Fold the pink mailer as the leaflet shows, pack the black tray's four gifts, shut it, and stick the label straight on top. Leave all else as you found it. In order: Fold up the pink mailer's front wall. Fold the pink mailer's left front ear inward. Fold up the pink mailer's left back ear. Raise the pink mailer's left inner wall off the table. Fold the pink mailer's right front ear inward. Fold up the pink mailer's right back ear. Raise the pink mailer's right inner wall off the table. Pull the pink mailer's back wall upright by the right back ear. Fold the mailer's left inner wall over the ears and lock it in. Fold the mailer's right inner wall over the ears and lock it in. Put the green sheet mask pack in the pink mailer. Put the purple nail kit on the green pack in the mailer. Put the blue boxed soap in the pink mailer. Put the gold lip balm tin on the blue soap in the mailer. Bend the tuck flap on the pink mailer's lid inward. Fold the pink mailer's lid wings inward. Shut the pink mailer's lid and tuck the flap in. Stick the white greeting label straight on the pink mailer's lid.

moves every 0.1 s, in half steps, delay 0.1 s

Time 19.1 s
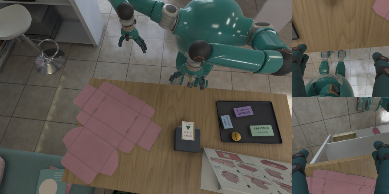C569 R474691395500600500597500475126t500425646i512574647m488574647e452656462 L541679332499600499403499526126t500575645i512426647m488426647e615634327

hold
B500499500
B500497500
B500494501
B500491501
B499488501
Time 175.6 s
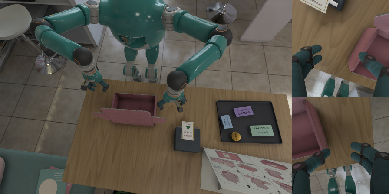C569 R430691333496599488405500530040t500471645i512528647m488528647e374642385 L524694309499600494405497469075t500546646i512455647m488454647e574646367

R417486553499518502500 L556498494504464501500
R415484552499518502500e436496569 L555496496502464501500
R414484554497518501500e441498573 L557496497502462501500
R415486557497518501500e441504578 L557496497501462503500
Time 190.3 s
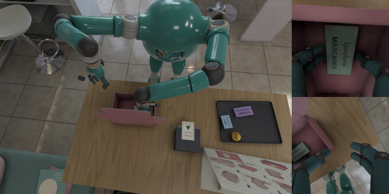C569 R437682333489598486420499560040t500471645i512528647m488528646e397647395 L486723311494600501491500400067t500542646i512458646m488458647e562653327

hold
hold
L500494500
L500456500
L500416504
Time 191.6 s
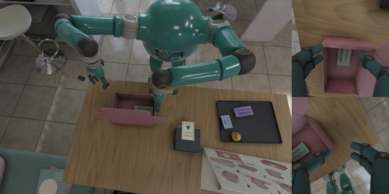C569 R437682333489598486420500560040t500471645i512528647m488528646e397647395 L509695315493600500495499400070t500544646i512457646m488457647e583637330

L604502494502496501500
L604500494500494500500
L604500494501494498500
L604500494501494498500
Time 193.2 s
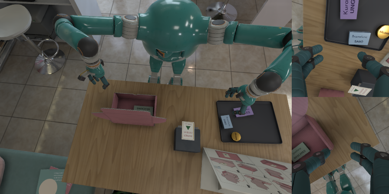C569 R437682333489598486420500560040t500471645i512528647m488528646e397647395 L600696309490600499511500401070t500544646i512457646m488457647e653650364

L595526495500494500500
L581542496
L551548497500498500500
L522544498
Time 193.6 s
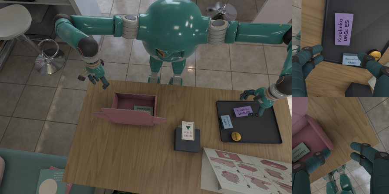C569 R437682333489598486420500560040t500471645i512528647m488528646e397647395 L619703308490599499515500401070t500544646i512457646m488457647e659654374

L506526500
L500508500
hold
hold
L506524500t500497500i500504500m500504500
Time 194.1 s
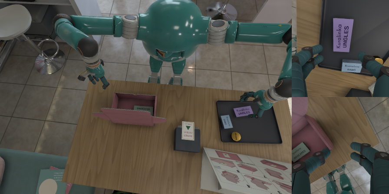C569 R437682333489598486420500560040t500471645i512528647m488528646e397647395 L620707308490599499515500401070t500544646i512457646m488457647e660655375

L513548499i500503500m500502500
L513560499t500497500i500503500m500503500
L508558501t500497500i500502500m500502500
L504546501t500494500i500505500m500505500
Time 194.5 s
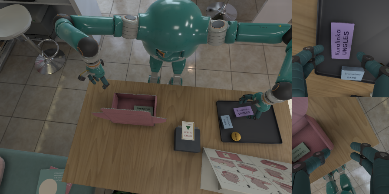C569 R437682333489598486420499560040t500471645i512528647m488528646e397647395 L622716308490599499515500401065t500541646i512460646m488459647e660656376

L502530501t500499500i500501500m500501500
L500514500t500501500
L500504500
hold
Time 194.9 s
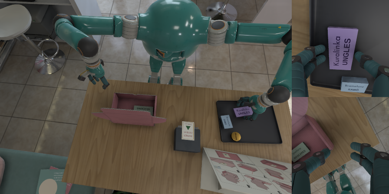C569 R437682333489598486420499560040t500471645i512528647m488528646e397647395 L623723308490599499515500401060t500539646i512462646m488462647e661657376

hold
Lt500496500i500504500m500504500
Lt500495500i500505500m500505500
Lt500495500i500505500m500505500
Lt500495500i500505500m500505500
Lt500495500i500505500m500505500
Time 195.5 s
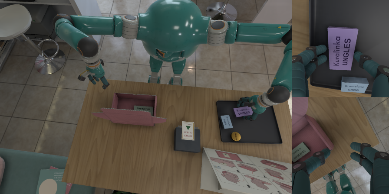C569 R437682333489598486420499560040t500471645i512528647m488528646e397647395 L623723308490599499515500401054t500536646i512465646m488465647e661657376

Lt500495500i500505500m500505500
Lt500499500i500505500m500505500
Lt500497499i500502500m500502499
Lt500493498i500503499m500504499
Lt500489497i500505498m500506498
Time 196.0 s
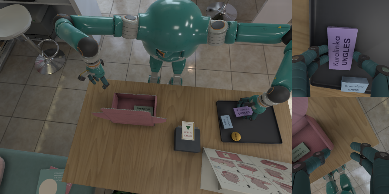C569 R437682333489598486420499560040t500471645i512528647m488528646e397647395 L623723308490599499515500401047t500534646i512469647m488469647e661657376

Lt500490498i500506499
Li500507499m500507499
hold
hold
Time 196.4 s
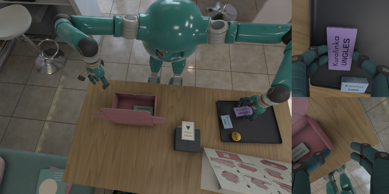C569 R437682333489598486420499560040t500471645i512528647m488528646e397647395 L623723308490599499515500401046t500532645i512469646m488469647e661657376

L500498500
L500480500
L498458499
L494430500
L485412500500502500500
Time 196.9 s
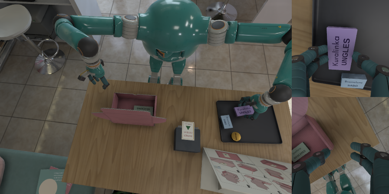C569 R437682333489598486420499560040t500471645i512528647m488528646e397647395 L623719308490599499515500401046t500532645i512469646m488469647e661657376

L461414502
L436430503500504500500
L418456502500504500500
L404478503502504501500
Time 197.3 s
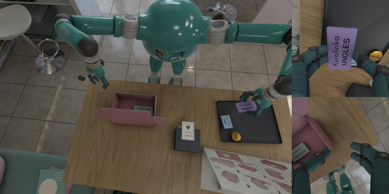C569 R437682333489598486420499560040t500471645i512528647m488528646e397647395 L615701309490599498513500401046t500532645i512469646m488469647e659654373

L399492505502506501500
L399498505500506500500e465482447
L399500505500504500500e459478447
L399500505500504500500
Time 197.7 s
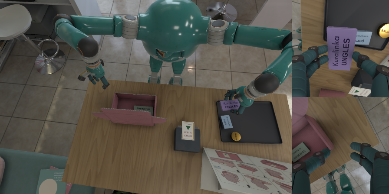C569 R437682333489598486420499560040t500471645i512528647m488528646e397647395 L593698309490600499509500400046t500532645i512469646m488469647e652651361

L400502503500506500500
L400500503499506502500
L399500505499504502500
L397500504499504502500e431482447
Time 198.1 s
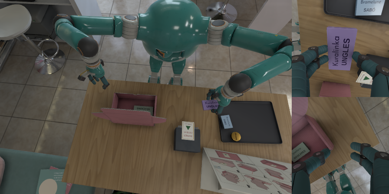C569 R437682333489598486420499560040t500471645i512528647m488528646e397647395 L571698310490600499505500400046t500532645i512469646m488469647e641648348

L397500504500506500500e426484449
L399498505500506500500e422484454
L400500503502506501500e419486459
L400500503499506502500
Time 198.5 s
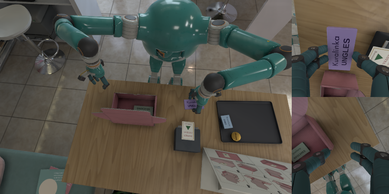C569 R437682333489598486420499560040t500471645i512528647m488528646e397647395 L548698312490600500501500400046t500532645i512469646m488469647e624644337

L399500505499504502500
L399498505499504502500
L399500505500506500500
L399500505500506500500
